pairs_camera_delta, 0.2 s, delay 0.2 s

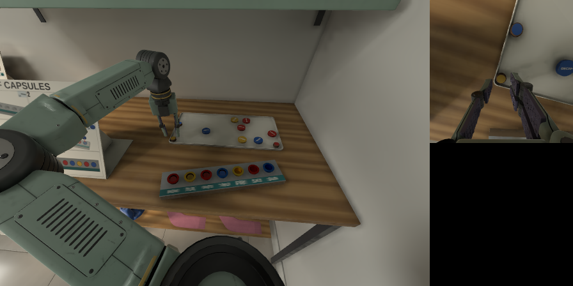R -173 -48 609, 0 71 70, 98 -14 13, 34. Base. Head 6 45. Camera 1248, 0 -71 -70

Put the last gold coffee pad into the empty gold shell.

position x=+0 y=+7 z=+7 rotation rx=+0.2 ry=+0.1 rz=+0.2
